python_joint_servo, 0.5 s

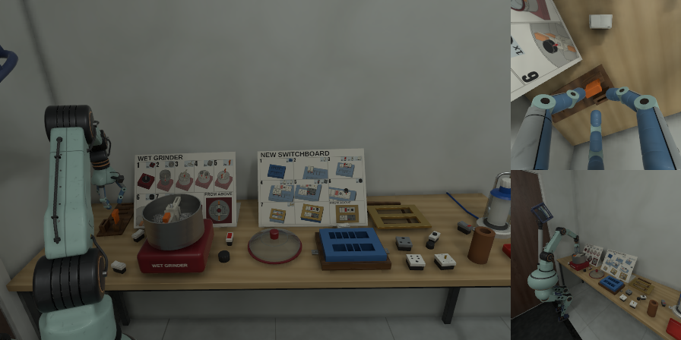R joints -31 27 83 -7 61 -101, 464 274 132, -1 -1 -100, -70 72 0, 36, tips 0 -26 147, 22 13 147, -23 13 147. Torso joints 161. Base. Camera -480 -523 724, 89 21 -41, 20 -98 -5
arm.servo_j([-0.534, 0.478, 1.442, -0.117, 1.071, -1.757])
arm.gripper.move(0.036)
arm.move_thumb(0.000, -0.026, 0.147)
arm.move_index(0.022, 0.013, 0.147)
arm.move_middle(-0.023, 0.013, 0.147)
torso.move(0.161)
base.move(0.000, 0.000, 0.000)

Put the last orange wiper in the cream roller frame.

arm.servo_j([-0.529, 0.496, 1.454, -0.110, 1.037, -1.763])
arm.gripper.move(0.037)
arm.move_thumb(0.000, -0.027, 0.147)
arm.move_index(0.023, 0.013, 0.147)
arm.move_middle(-0.023, 0.014, 0.147)
